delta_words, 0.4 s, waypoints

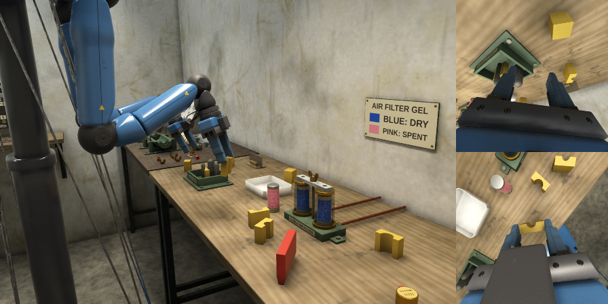R -21 259 1037, 31 94 -13, -37 -1 -93, 46. L -179 325 1497, 42 90 -5, 38 -13 91, 57. Base. Camera 451, -1 23 97, 100 5 0

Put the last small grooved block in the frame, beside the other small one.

R left 48 down 5 away 142 tipaway 2 ccw 20 tipright 1 close 10 L left 36 down 14 away 63 tipnear 10 ccw 15 tipright 10
